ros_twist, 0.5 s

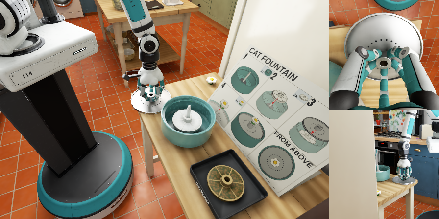R 356 290 28, 0 0 -100, 0 100 0, 29, tips 0 -23 147, 22 -7 147, 12 17 148, -14 19 147, -22 -7 148. Base. Camera 761 -185 573, -40 58 -71, 81 58 2

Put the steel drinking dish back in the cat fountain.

twist: {linear: {x: 0.000, y: 0.000, z: 0.044}, angular: {x: 0.00, y: 0.00, z: 0.00}}
gripper: {position: 0.010}
thumb: {thumb_x: 0.000, thumb_y: 0.045, thumb_z: -0.023}
index: {index_x: -0.047, index_y: 0.015, index_z: -0.037}
middle: {middle_x: -0.037, middle_y: -0.051, middle_z: -0.040}
ring: {ring_x: 0.037, ring_y: -0.051, ring_z: -0.036}
little: {little_x: 0.057, little_y: 0.019, little_z: -0.039}
cmd_vel: {linear: {x: 0.000, y: 0.000}, angular: {z: 0.000}}
